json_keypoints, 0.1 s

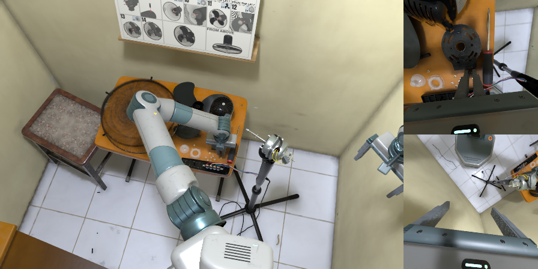R 596 34 1202, 0 0 -100, 0 100 0, 128. L 375 524 677, 0 0 -100, 75 -66 0, 11. Base. Camera -14 -29 2259, 21 39 -90, 85 -52 -3
{"right": {"points": [596.6, 34.6, 1321.5, 596.3, -39.5, 1201.6, 596.4, 108.5, 1201.4]}, "left": {"points": [375.0, 524.5, 796.9, 386.8, 513.9, 676.9, 363.7, 534.4, 676.8]}, "base": [0.0, 0.0, 0.000]}

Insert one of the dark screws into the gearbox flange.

{"right": {"points": [596.8, 34.7, 1321.5, 596.5, -39.5, 1201.6, 596.6, 108.5, 1201.3]}, "left": {"points": [374.5, 523.9, 791.7, 386.4, 513.3, 671.8, 363.2, 533.9, 671.7]}, "base": [0.1, 0.1, 0.000]}
